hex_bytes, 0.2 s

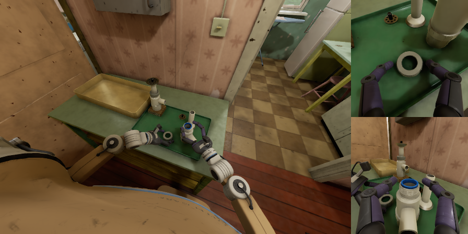R 66 479 337, -48 -3 88, 88 -3 48, 56, tips 0 -36 146, 0 36 147. L -49 605 355, 56 68 47, 64 0 -77, 73, tips 0 45 146, 0 -45 147. Base. Head 21 50. Camera 625, 0 77 64, 100 0 0

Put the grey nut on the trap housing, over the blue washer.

8008008008008008008D78008008008008008008008008008008008007D48007C280180083E801800800800800800
